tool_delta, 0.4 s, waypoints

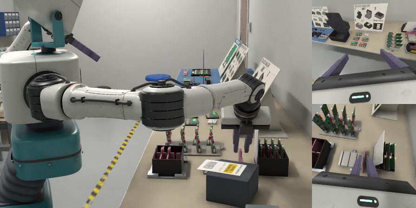R 247 396 1108, 7 81 58, 99 0 -12, 20. L -252 158 1570, 76 61 20, 25 0 -97, 128. Base. Camera 474, -1 22 97, 100 2 0

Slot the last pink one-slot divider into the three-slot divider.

R495500506500500500500 B500500500
